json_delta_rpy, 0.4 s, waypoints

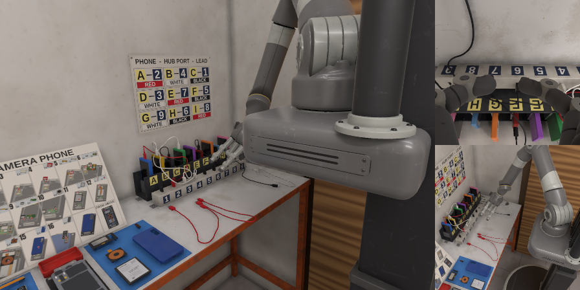R 549 -285 894, 41 1 -91, 3 100 3, 27, tips 0 -27 158, 30 125 157, 0 24 160, -30 125 157. Base. Camera -153 535 1267, 68 -68 -27, -72 -70 -4

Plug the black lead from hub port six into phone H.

{"arm": {"position": {"x": -97.6, "y": -56.5, "z": 20.9}, "rotation": {"roll": -0.9, "pitch": 25.0, "yaw": 2.5}, "thumb": {"thumb_x": 0.0, "thumb_y": -0.1, "thumb_z": -0.1}, "middle": {"middle_x": 0.0, "middle_y": 0.1, "middle_z": -0.1}, "ring": {"ring_x": 0.0, "ring_y": -0.1, "ring_z": 0.1}}}
